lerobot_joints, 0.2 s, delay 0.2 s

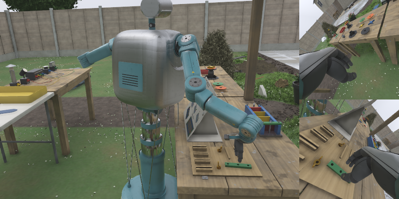R joints -50 26 75 51 94 -94 -126, -115 -597 54, 0 -1 -100, 89 46 0, 34, tips 14 23 124, 21 71 125, 4 72 125. L joints -47 53 62 131 71 -71 7, 302 479 269, -1 1 -100, -100 0 1, 24, tips 15 -27 124, 21 -66 125, 4 -66 125. Torso joints 370. Base. Camera -1071 -901 655, 72 61 -32, 63 -77 -4
{"right_j1.pos": -49.6, "right_j2.pos": 26.1, "right_j3.pos": 75.2, "right_j4.pos": 51.4, "right_j5.pos": 93.8, "right_j6.pos": -93.5, "right_j7.pos": -125.6, "right_grip.pos": 35, "right_thumb_x.pos": 14.5, "right_thumb_y.pos": 22.7, "right_thumb_z.pos": 124.3, "right_index_x.pos": 21.4, "right_index_y.pos": 71.5, "right_index_z.pos": 125.3, "right_middle_x.pos": 4.4, "right_middle_y.pos": 71.6, "right_middle_z.pos": 125.4, "left_j1.pos": -47.3, "left_j2.pos": 52.6, "left_j3.pos": 62.1, "left_j4.pos": 130.5, "left_j5.pos": 70.7, "left_j6.pos": -70.5, "left_j7.pos": 6.7, "left_grip.pos": 25, "left_thumb_x.pos": 14.9, "left_thumb_y.pos": -26.9, "left_thumb_z.pos": 123.9, "left_index_x.pos": 21.0, "left_index_y.pos": -66.2, "left_index_z.pos": 125.3, "left_middle_x.pos": 4.1, "left_middle_y.pos": -66.3, "left_middle_z.pos": 125.1, "t1.pos": 369.5, "forward.pos": 0.0, "left.pos": 0.0, "turn_left.pos": 0.0}

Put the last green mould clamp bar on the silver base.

{"right_j1.pos": -47.2, "right_j2.pos": 24.8, "right_j3.pos": 73.2, "right_j4.pos": 48.0, "right_j5.pos": 92.3, "right_j6.pos": -91.5, "right_j7.pos": -129.7, "right_grip.pos": 36, "right_thumb_x.pos": 14.8, "right_thumb_y.pos": 23.0, "right_thumb_z.pos": 124.4, "right_index_x.pos": 21.4, "right_index_y.pos": 71.4, "right_index_z.pos": 125.3, "right_middle_x.pos": 4.4, "right_middle_y.pos": 71.5, "right_middle_z.pos": 125.4, "left_j1.pos": -47.3, "left_j2.pos": 52.6, "left_j3.pos": 62.1, "left_j4.pos": 130.6, "left_j5.pos": 70.7, "left_j6.pos": -70.6, "left_j7.pos": 6.8, "left_grip.pos": 26, "left_thumb_x.pos": 14.7, "left_thumb_y.pos": -26.8, "left_thumb_z.pos": 123.9, "left_index_x.pos": 21.0, "left_index_y.pos": -66.0, "left_index_z.pos": 125.2, "left_middle_x.pos": 4.0, "left_middle_y.pos": -66.2, "left_middle_z.pos": 125.2, "t1.pos": 369.5, "forward.pos": 0.0, "left.pos": 0.1, "turn_left.pos": 0.0}
